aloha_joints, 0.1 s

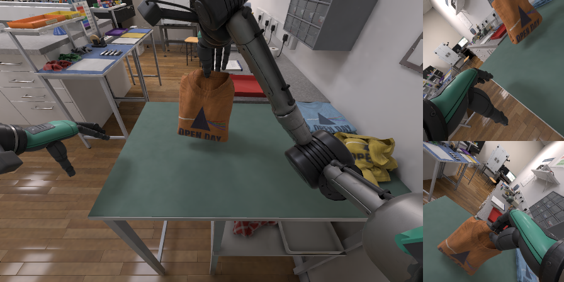R joints 65 17 -32 111 12 -113 41, 550 -119 1148, 25 -6 -97, 95 -18 25, 0, tips 16 47 120, 20 61 125, 4 59 124, -12 55 121, -28 58 109. L joints 30 66 -23 118 76 -52 -5, 500 215 981, 18 -15 -97, -75 61 -24, 96, tips 15 12 123, 21 -106 124, 5 -107 126, -12 -107 122, -28 -104 102. Torso joints 267. Base. Head -14 38. Camera 128 -21 1325, 70 -19 -69, -24 -97 2
[0.529, 1.160, -0.401, 2.057, 1.332, -0.905, -0.081, 1.00, 0.015, 0.012, 0.123, 0.021, -0.106, 0.124, 0.005, -0.107, 0.126, -0.012, -0.107, 0.122, -0.028, -0.104, 0.102, 1.129, 0.299, -0.560, 1.946, 0.212, -1.976, 0.717, 0.00, 0.016, 0.047, 0.120, 0.020, 0.061, 0.125, 0.004, 0.059, 0.124, -0.012, 0.055, 0.121, -0.028, 0.058, 0.109, 0.267, 0.000, 0.000, 0.000, -0.245, 0.664]

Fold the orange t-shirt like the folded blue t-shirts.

[0.528, 1.161, -0.401, 2.057, 1.332, -0.905, -0.081, 1.00, 0.015, 0.012, 0.123, 0.021, -0.106, 0.124, 0.004, -0.107, 0.126, -0.012, -0.108, 0.121, -0.028, -0.104, 0.103, 1.129, 0.299, -0.559, 1.946, 0.212, -1.977, 0.717, 0.00, 0.019, 0.065, 0.111, 0.020, 0.045, 0.119, 0.004, 0.053, 0.121, -0.012, 0.055, 0.121, -0.027, 0.058, 0.109, 0.267, 0.000, 0.000, 0.000, -0.245, 0.665]
